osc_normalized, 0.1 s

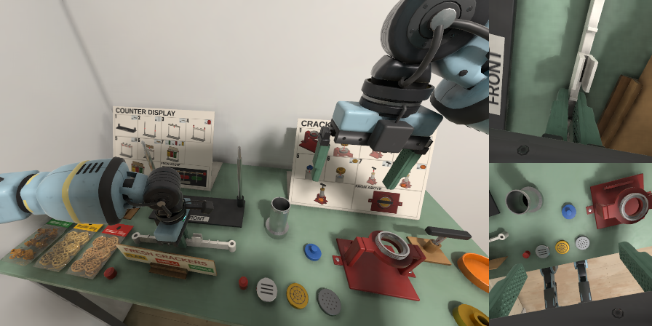R 471 -131 294, 0 0 -100, 0 -100 0, 110. L 452 232 18, 0 0 -100, -100 -8 0, 8. Base. Camera 212 15 491, 80 13 -59, 17 -99 0

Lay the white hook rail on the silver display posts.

[0.000, 0.000, 0.000, 0.000, 0.000, 0.000, -1.00, -0.002, 0.000, 0.010, 0.000, 0.000, 0.000, 1.00, 0.000, 0.000, 0.000]
